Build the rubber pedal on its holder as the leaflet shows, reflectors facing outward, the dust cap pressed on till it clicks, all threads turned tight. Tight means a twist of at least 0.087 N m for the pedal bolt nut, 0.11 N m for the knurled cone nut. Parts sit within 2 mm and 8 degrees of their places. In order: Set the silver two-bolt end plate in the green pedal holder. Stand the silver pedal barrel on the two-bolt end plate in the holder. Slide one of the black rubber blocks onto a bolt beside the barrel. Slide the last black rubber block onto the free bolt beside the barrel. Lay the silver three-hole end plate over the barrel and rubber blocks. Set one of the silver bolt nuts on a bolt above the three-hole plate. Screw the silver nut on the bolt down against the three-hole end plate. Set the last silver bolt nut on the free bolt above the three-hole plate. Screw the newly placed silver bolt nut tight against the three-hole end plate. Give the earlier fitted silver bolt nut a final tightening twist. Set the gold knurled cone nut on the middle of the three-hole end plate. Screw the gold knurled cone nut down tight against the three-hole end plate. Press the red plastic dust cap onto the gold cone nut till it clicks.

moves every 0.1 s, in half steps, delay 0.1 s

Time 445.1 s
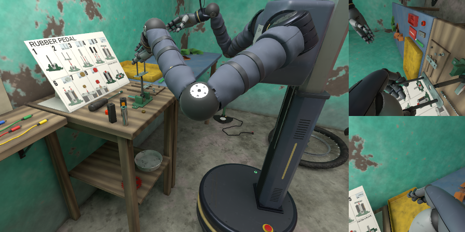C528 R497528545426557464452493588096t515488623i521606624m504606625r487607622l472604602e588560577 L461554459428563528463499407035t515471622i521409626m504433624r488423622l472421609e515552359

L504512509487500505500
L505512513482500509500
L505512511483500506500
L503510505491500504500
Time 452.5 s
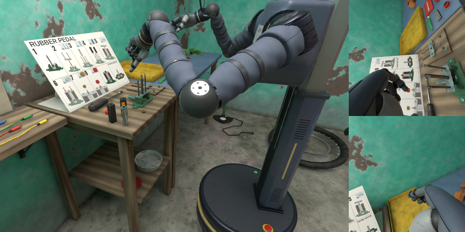C528 R497528545426557464452493588096t515488623i521606624m504606625r487607622l472604602e588560577 L459555445449586496518506402028t515482624i515421625m506457574r490460566l479461559e515550358

L489524445515440468500t500499500i500504500m501500500
L489524445519440469500t500496500i500505500m500500501
L490528443524440472500t500499500i500501500m500500501
L490530441527440475500t500494499i500507499m500500499r500499499l500500499
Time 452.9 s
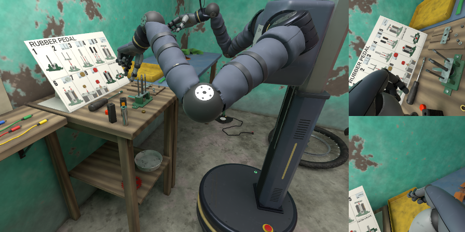C528 R497528545426557464452493588096t515488623i521606624m504606625r487607622l472604602e588560577 L458561432476597490562507422024t515481625i515427625m507457574r490460566l479461559e517552356

L492532440528442479500t500498500i500502500m500500499r500499500l500499500
L492532442530442480500t500495499i500505499
L492534442533440482500t500501500i500498500m500500501r500500501l500500501
L493534444531442484500
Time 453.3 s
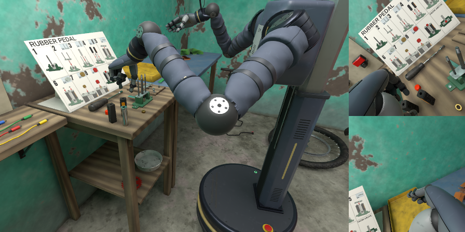C528 R497528545426557464452493588096t515488623i521606624m504606625r487607622l472604602e588560577 L456568420495600506591507459018t515477624i515431625m506457574r490459566l479460559e525556349

L496528451525452486500
L497520464520464489500
L498510482
L499504496502496500500
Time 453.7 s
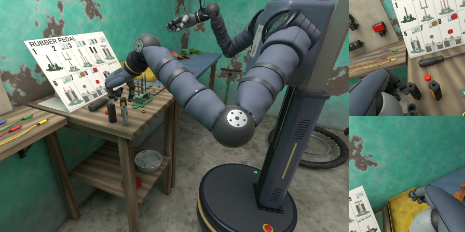C528 R497528545426557464452493588096t515488623i521606624m504606625r487607622l472604602e588560577 L456574410500597526600501496020t515478624i515429625m507457574r490460566l478461560e533560344

hold
hold
L504512499500500498500
L505526497
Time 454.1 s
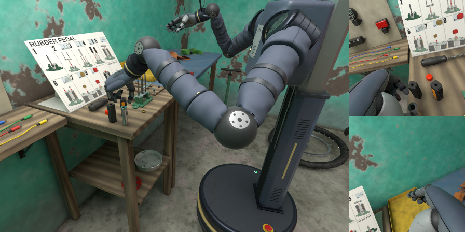C528 R497528545426557464452493588096t515488623i521606624m504606625r487607622l472604602e588560577 L455575409500596527600500497020t515478624i515429625m507457574r490460566l478461560e534561344

L503534497
L502532500498500500500
L500526500
L500518500
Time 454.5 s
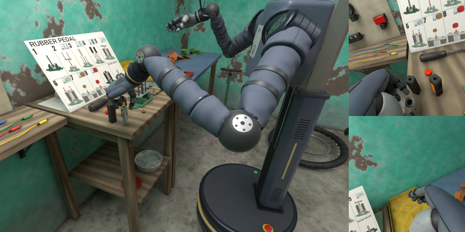C528 R497528545426557464452493588096t515488623i521606624m504606625r487607622l472604602e588560577 L456581409501597526600500498020t515478624i515429625m507457574r490460566l478461560e536562344

L500510500
hold
hold
hold
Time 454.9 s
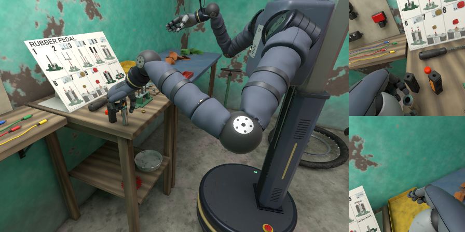C528 R497528545426557464452493588096t515488623i521606624m504606625r487607622l472604602e588560577 L456584409501597526600500498020t515478624i515429625m507457574r490460566l478461560e537563344

Lt500496500i500504500
hold
Lt500496500i500504500
Lt500497500i500504500
Lt500497500i500504500
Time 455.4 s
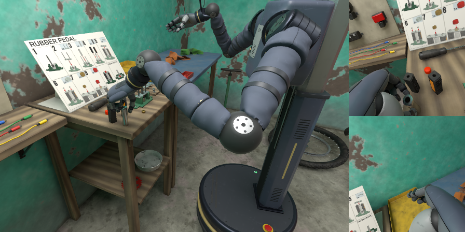C528 R497528545426557464452493588096t515488623i521606624m504606625r487607622l472604602e588560577 L456584409501597526600500498013t515473624i515433625m507457574r490460566l478461560e537563344

Lt500497500i500504500
Lt500497500i500504500
Lt500497500i500504500
Lt500501500i500502500
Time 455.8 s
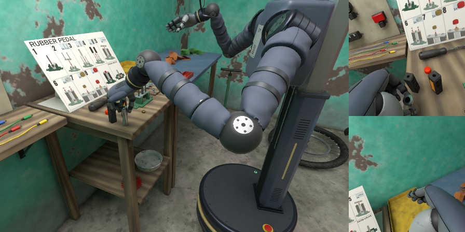C528 R497528545426557464452493588096t515488623i521606624m504606625r487607622l472604602e588560577 L456584409501597526600500498009t515471624i515437625m507457574r490460566l478461560e537563344

Lt500497499i500503499m500500499r500500499l500500499
Lt500492498i501507498m500500497r500500497l501500497
Lt500491498i501508498
Lt501491498m500500497r500500497l501499497
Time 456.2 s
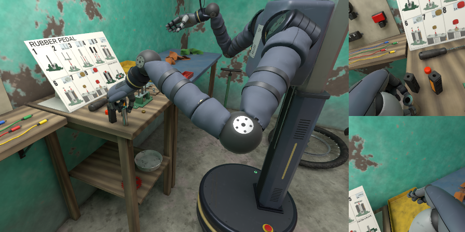C528 R497528545426557464452493588096t515488623i521606624m504606625r487607622l472604602e588560577 L456584409501597526600500498007t515470624i515439625m507457572r490460564l479461557e537563344

Lt501491498i501509498m500500497r500500497
Lm500500497r500500497l500500498
Lm500500497r500500497l500500498
hold
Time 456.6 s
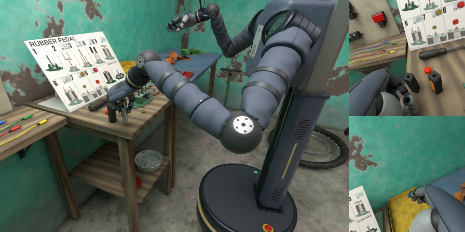C528 R497528545426557464452493588096t515488623i521606624m504606625r487607622l472604602e588560577 L456584409501597526600500498007t515470624i515439626m507456569r490460561l479460555e537563344

L500488500m500500497r500499497l500499498
L500470500
L500448502m500500497r500499498l500499498
L502428508500502500500
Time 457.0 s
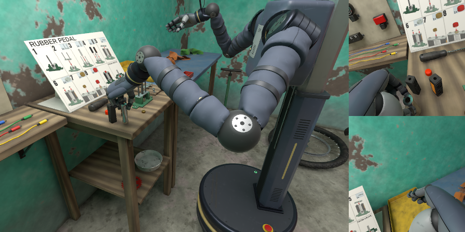C528 R497528545426557464452493588096t515488623i521606624m504606625r487607622l472604602e588560577 L456578409501597526600500498007t515470624i515439626m507456565r490459558l479459552e535561344

L506422523500508500500m500499498r499499498
L509428545500516500500
L509436564500524500500
L511444578500528500500
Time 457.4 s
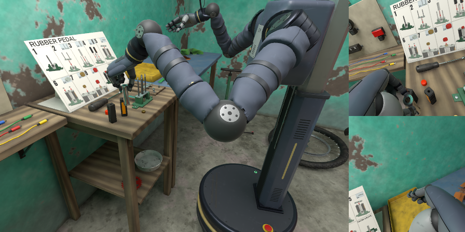C528 R497528545426557465452493588096t515488623i521606624m504606625r487607622l472604602e588560577 L458562418503597526599500486007t515470624i515439626m507455563r490458556l478459551e526557349

L513454585500532500500
L515458589502532500500
L516462591502532500500
L514466593500534500500
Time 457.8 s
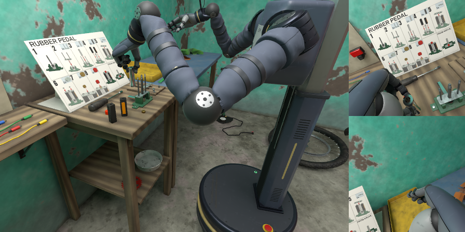C528 R497528545426557465453493588096t515488623i521606624m504606625r487607622l472604602e588560577 L461553435509596525594500466007t515470624i515439626m507455563r490458556l478459551e517555359

L514470593500534500500
L514474593500534500500
L515488577502528500500
L509508547502516501500
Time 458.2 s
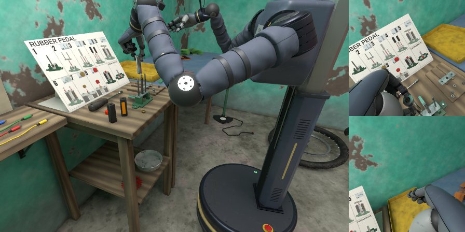C528 R497528545426557465453493588096t515488623i521606624m504606625r487607622l472604602e588560577 L464547455515597521582499443007t515470624i515439626m507455563r490458556l478459551e508551374

L503516520502508501500
L501510504
L500502500500500500500
hold
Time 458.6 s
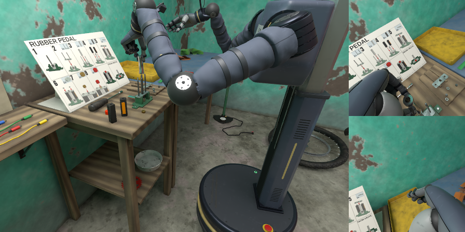C528 R497528545426557464452493588096t515488623i521606624m504606625r487607622l472604602e588560577 L465550460516596521579500438007t515470624i515439626m507455563r490458556l478459551e507552378

hold
hold
hold
L503504497503500503500
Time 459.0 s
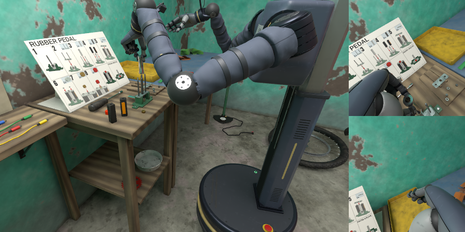C528 R497528545426557464452493588096t515488623i521606624m504606625r487607622l472604602e588560577 L465550460516597521579500438007t515470624i515439626m507455563r490458556l478459551e507552378

L504508499503500505500
L502510500500500502500
L498512500498500499500
L495514503494500493500
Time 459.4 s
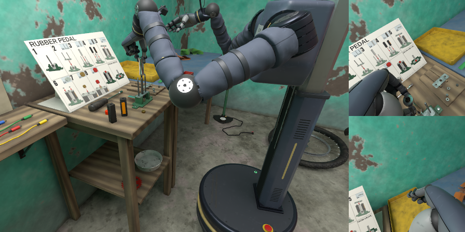C528 R497528545426557464452493588096t515488623i521606624m504606625r487607622l472604602e588560577 L465552460514597522579502438007t515470624i515439626m507455563r490458556l478459551e508553377

L493514506494500491500
L493510506494500493500
L497510503497500495500
L498508500
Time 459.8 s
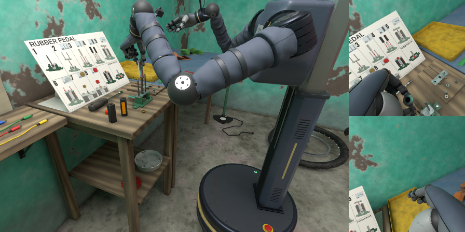C528 R497528545426557464452493588096t515488623i521606624m504606625r487607622l472604602e588560577 L464554461520597517579495438007t515470624i515439626m507455563r490458556l478459551e507552380

hold
L502502500
L503502497
L505500495500500502500
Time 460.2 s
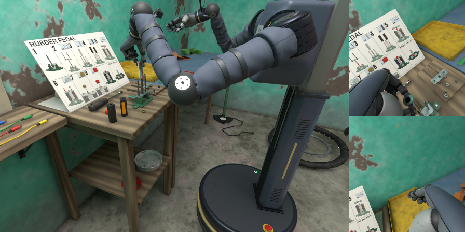C528 R497528545426557464452493588096t515488623i521606624m504606625r487607622l472604602e588560577 L464556461520596517579495438007t515470624i515439626m507455563r490458556l478459551e507553380

L505498495503500503500
L505502497503500505500
L504506499503500505500
L502504500503500503500
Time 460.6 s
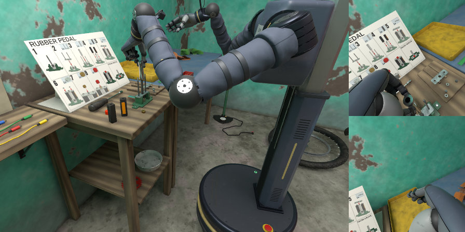C528 R497528545426557464452493588096t515488623i521606624m504606625r487607622l472604602e588560577 L465556460517597519579498438007t515470624i515439626m507455563r490458556l478459551e508554378

hold
hold
L501514498502500501500
L501530498504500501500
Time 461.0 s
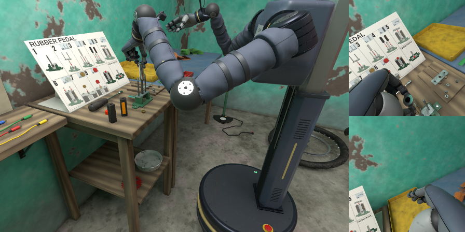C528 R497528545426557464452493588096t515488623i521606624m504606625r487607622l472604602e588560577 L465557460516597520579500438007t515470624i515439626m507455563r490458556l478459551e509555377

L501544498
L501550498
L502550500
L500544500
